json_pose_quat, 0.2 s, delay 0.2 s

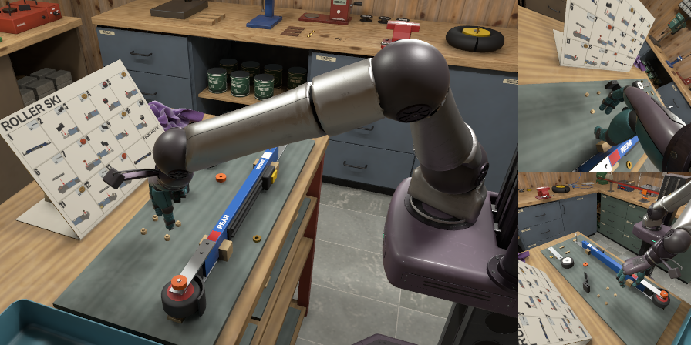R 577 197 114, -1 0 -100, 69 -72 -1, 33, tips 15 23 124, 23 71 125, 6 71 125, -10 41 66, -21 39 60. Base. Camera 176 784 676, 27 -79 -55, -94 -33 1
{"arm": {"position": [0.577, 0.197, 0.114], "rotation": [0.002, -0.929, -0.371, 0.003], "gripper": 0.033, "thumb": [0.015, 0.023, 0.124], "index": [0.023, 0.071, 0.125], "middle": [0.006, 0.071, 0.125], "ring": [-0.010, 0.041, 0.066], "little": [-0.021, 0.039, 0.060]}, "base": [0.000, 0.000, 0.000]}

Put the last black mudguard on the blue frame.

{"arm": {"position": [0.625, 0.133, 0.106], "rotation": [0.001, -0.850, -0.528, 0.003], "index": [0.024, 0.071, 0.126], "little": [-0.022, 0.039, 0.059]}}
